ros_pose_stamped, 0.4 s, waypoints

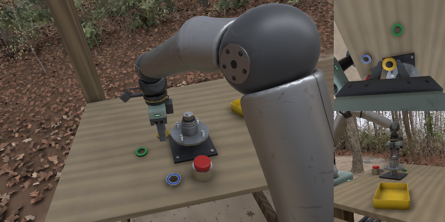R 530 191 113, 0 -1 -100, 100 -8 0, 39. Base. Camera -8 187 539, 84 -3 -54, -12 -98 -13
pose: {position: {x: 0.5304, y: 0.1909, z: 0.1125}, orientation: {x: 0.736, y: 0.677, z: 0.000, w: 0.003}}
gripper: {position: 0.0394}
base: {forward: 0.0000, left: 0.0000, turn_left: 0.000}

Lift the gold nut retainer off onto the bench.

pose: {position: {x: 0.5181, y: 0.2207, z: 0.0303}, orientation: {x: 0.784, y: 0.621, z: 0.003, w: 0.002}}
gripper: {position: 0.0265}
base: {forward: 0.0000, left: 0.0001, turn_left: 0.000}
